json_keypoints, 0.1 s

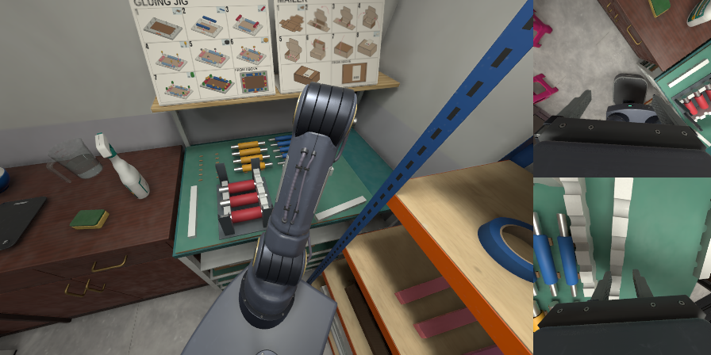R 155 -605 81, -3 4 -100, -81 59 4, 38. L 458 145 391, 0 0 -100, 0 -100 0, 110. Base. Head -58 49. Camera 13 -68 638, 35 -56 -75, -85 -53 0
{"right": {"points": [158.3, -609.2, 200.4, 178.4, -621.7, 79.3, 131.8, -587.6, 81.8]}, "left": {"points": [458.6, 144.9, 511.4, 458.3, 80.0, 391.3, 458.3, 210.0, 391.4]}, "base": [0.0, 0.0, 0.000], "head": [-1.011, 0.854]}

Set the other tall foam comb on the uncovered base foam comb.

{"right": {"points": [153.0, -617.6, 197.5, 173.1, -633.2, 76.7, 129.0, -595.8, 78.4]}, "left": {"points": [458.2, 145.1, 511.5, 458.1, 80.2, 391.5, 458.1, 210.2, 391.5]}, "base": [0.0, 0.1, 0.000], "head": [-1.008, 0.852]}
